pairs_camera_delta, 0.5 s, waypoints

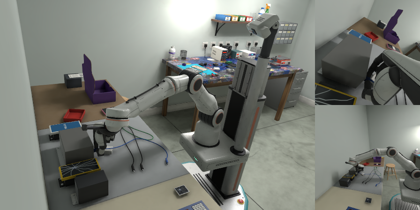R -274 212 1092, -23 89 40, -36 -46 81, 1, tips 22 51 154, 26 83 156, 9 64 89, -14 60 80, -31 60 72. Base. Camera 727, 8 -90 -44

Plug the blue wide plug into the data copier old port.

position x=+24 y=-33 z=-12 rotation rx=-0.4 ry=-3.4 rz=-1.5 grip=+1 thumb thumb_x=+0 thumb_y=-1 thumb_z=+0 index index_x=-1 index_y=+1 index_z=+0 middle middle_x=+0 middle_y=+0 middle_z=+1 ring ring_x=+0 ring_y=+0 ring_z=+1 little little_x=+0 little_y=+0 little_z=+1 | base forward=+0 left=+0 turn_left=+0.0
